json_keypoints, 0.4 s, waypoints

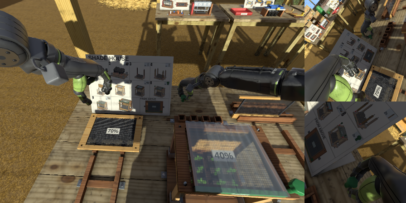R 613 -141 89, 1 0 -100, 83 56 1, 20, tips 16 29 124, 24 66 125, 7 63 125, -10 42 56, -22 42 51. L 384 177 317, 2 3 -100, -81 58 1, 44, tips 16 -17 124, 24 -76 125, 6 -76 125, -10 -40 66, -21 -39 60. Base. Head 2 48. Camera 103 4 608, 67 3 -74, 4 -100 0
{"right": {"points": [612.3, -141.3, 208.8, 596.9, -152.5, 88.7, 630.0, -130.0, 89.0], "thumb": [15.8, 29.2, 124.0], "index": [23.6, 66.0, 125.4], "middle": [6.5, 62.7, 124.9], "ring": [-10.2, 42.0, 56.0], "little": [-21.8, 41.7, 50.6]}, "left": {"points": [382.2, 173.4, 437.0, 358.1, 195.8, 317.3, 410.2, 158.5, 316.9], "thumb": [15.6, -16.8, 123.9], "index": [23.5, -75.7, 125.1], "middle": [5.9, -76.0, 124.9], "ring": [-10.2, -40.5, 65.6], "little": [-21.3, -38.5, 59.6]}, "base": [0.0, 0.0, 0.000], "head": [0.041, 0.833]}

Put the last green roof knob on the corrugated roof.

{"right": {"points": [573.5, -167.6, 273.2, 565.9, -177.1, 153.2, 582.2, -157.7, 153.3], "thumb": [17.2, 47.8, 117.9], "index": [21.9, 55.5, 122.3], "middle": [6.1, 52.8, 120.9], "ring": [-10.1, 43.5, 56.1], "little": [-21.2, 40.9, 51.0]}, "left": {"points": [381.8, 173.1, 437.1, 357.8, 196.1, 317.3, 410.3, 158.1, 317.1], "thumb": [15.5, -17.0, 123.9], "index": [23.6, -75.8, 124.9], "middle": [5.9, -76.1, 124.9], "ring": [-10.3, -40.3, 65.2], "little": [-20.9, -38.6, 59.6]}, "head": [0.030, 0.829]}
